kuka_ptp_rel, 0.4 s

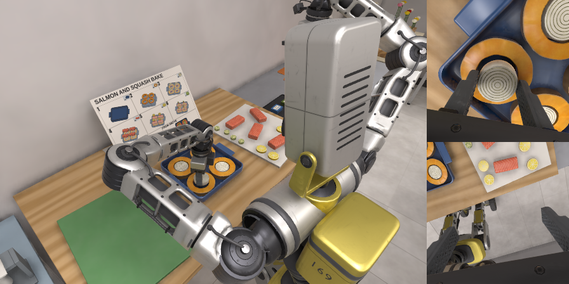R joints -5 138 37 82 -40 115 -157, 325 -325 424, 0 0 -100, 0 -100 0, 110. L joints 106 20 -109 102 -78 74 119, 404 36 55, 0 0 -100, 65 -76 0, 51. Torso joints 395. Base. Camera -89 412 755, 57 -50 -65, -64 -77 3

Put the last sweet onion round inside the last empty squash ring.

R: PTP_REL {A1 0.04, A2 -0.08, A3 -0.03, A4 0.17, A5 -0.02, A6 -0.08, A7 0.06}
L: PTP_REL {A1 -0.78, A2 -0.40, A3 -2.18, A4 0.06, A5 -1.10, A6 -2.35, A7 -0.24}
L: GRIP(50.4)
